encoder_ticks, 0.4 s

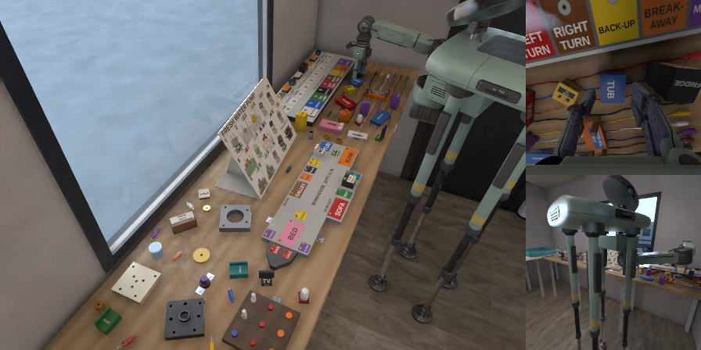R joints 73 101 -84 89 -79 97 8, 712 -253 869, -1 0 -100, 16 -99 0, 57. Torso joints 581. Base. Camera -239 1324 1814, 53 -50 -69, -69 -72 0
2877,3194,1093,3061,1149,3149,2144,57,581,0,0,2048

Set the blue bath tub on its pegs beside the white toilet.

2882,3180,1081,3075,1135,3133,2149,57,580,0,0,2048
